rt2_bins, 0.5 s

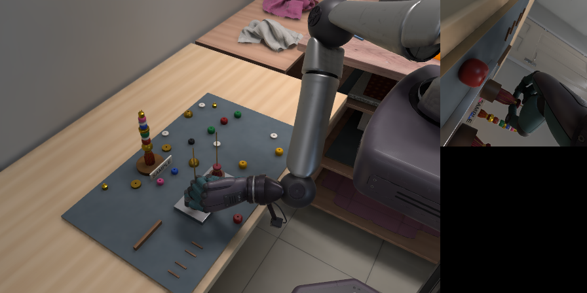R 470 141 846, 97 -14 -18, 14 99 0, 4, tips 18 33 106, 18 59 108, 6 45 64, -10 43 57, -22 41 51. Base. Camera 60 566 1512, 45 -58 -68, -79 -61 -1

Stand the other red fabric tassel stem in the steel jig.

0 128 127 119 128 128 128 255 128 128 128 128 128 128 128 128 128 128 128 128 128 128 128 128 128 128
